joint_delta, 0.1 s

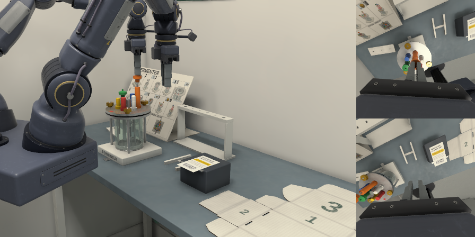R joints 36 17 42 103 -34 70 57, 421 -276 1072, 0 0 -100, -62 -78 0, 14. L joints -35 55 3 57 -19 81 -4, 517 -94 1080, 0 0 -100, -72 -69 0, 4. Torso joints 568. Base. Camera -599 -899 1290, 84 47 -27, 49 -87 0

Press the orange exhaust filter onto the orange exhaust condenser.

R499499500502501500502500 L502498500503500499499496 B500500500
